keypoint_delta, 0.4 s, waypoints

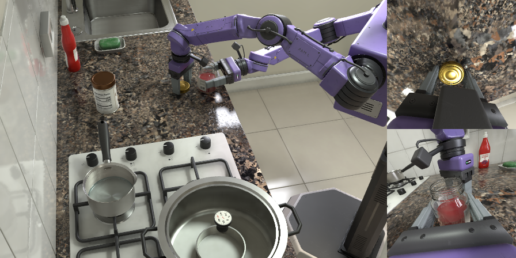R 45 999 1318, -95 14 -28, -29 0 96, 73. L -42 1035 1315, 0 100 0, 56 0 83, 60. Camera 1048, 0 69 72, 100 0 0

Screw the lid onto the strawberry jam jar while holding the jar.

R500500500496500514505500485 L500492500492500488508500512
